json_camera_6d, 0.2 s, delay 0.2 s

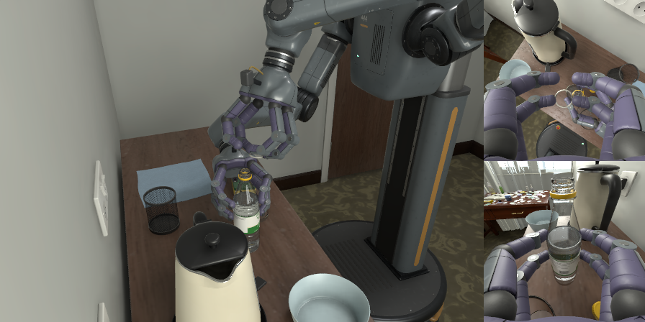R 9 104 887, 20 71 -68, -98 12 -16, 51, tips 22 -35 175, 22 35 176, -22 36 176, -22 -37 176. L 16 -9 768, -29 95 10, -75 -29 60, 17, tips 22 20 154, 22 -17 153, -22 -23 155, -22 24 155. Camera 640, -3 -87 -49
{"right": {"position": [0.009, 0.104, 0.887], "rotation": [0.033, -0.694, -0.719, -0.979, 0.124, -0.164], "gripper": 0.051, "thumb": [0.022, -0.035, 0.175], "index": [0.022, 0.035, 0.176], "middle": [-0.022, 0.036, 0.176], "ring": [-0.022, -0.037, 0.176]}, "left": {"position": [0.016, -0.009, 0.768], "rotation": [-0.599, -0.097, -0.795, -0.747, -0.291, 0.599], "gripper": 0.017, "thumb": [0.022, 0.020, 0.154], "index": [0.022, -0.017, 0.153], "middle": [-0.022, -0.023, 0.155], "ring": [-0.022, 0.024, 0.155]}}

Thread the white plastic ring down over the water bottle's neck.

{"right": {"position": [0.009, 0.104, 0.886], "rotation": [0.033, -0.694, -0.719, -0.978, 0.124, -0.165], "gripper": 0.036, "thumb": [0.022, -0.028, 0.174], "index": [0.022, 0.025, 0.174], "middle": [-0.022, 0.024, 0.173], "ring": [-0.022, -0.025, 0.173]}, "left": {"position": [-0.014, 0.002, 0.796], "rotation": [-0.606, -0.111, -0.787, -0.730, -0.315, 0.607], "gripper": 0.017, "thumb": [0.022, 0.020, 0.154], "index": [0.022, -0.017, 0.153], "middle": [-0.022, -0.017, 0.153], "ring": [-0.022, 0.017, 0.152]}}
